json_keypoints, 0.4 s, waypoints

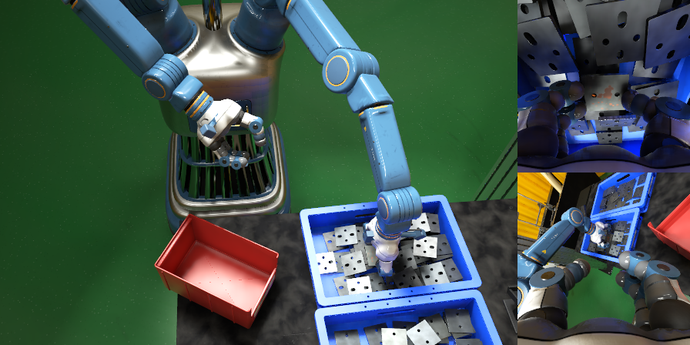R 495 67 869, 45 72 -53, 24 -67 -70, 33, tips 0 -28 116, 15 27 117, -15 27 117. L 619 368 588, 0 0 -100, 100 -1 0, 42, tips 0 32 107, 16 -31 110, -15 -34 110. Camera 1114 42 1637, -58 4 -81, 8 100 0
{"right": {"points": [441.3, -19.6, 932.4, 488.8, 84.5, 887.5, 501.4, 49.1, 850.1], "thumb": [0.0, -28.5, 115.8], "index": [15.2, 27.2, 116.9], "middle": [-15.2, 27.2, 116.9]}, "left": {"points": [619.8, 368.1, 708.3, 650.2, 367.8, 588.2, 588.6, 368.4, 588.4], "thumb": [0.0, 31.9, 106.7], "index": [15.5, -31.2, 109.5], "middle": [-15.0, -33.5, 110.5]}}

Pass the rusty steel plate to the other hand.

{"right": {"points": [441.3, -19.6, 932.7, 488.7, 84.6, 888.0, 501.5, 48.9, 850.3], "thumb": [0.0, -28.7, 115.9], "index": [15.2, 27.5, 117.0], "middle": [-15.2, 27.5, 117.0]}, "left": {"points": [620.0, 368.6, 711.1, 642.3, 368.5, 591.0, 596.5, 368.9, 591.2], "thumb": [0.0, 25.3, 104.9], "index": [15.4, -22.7, 107.1], "middle": [-15.0, -29.7, 108.4]}}
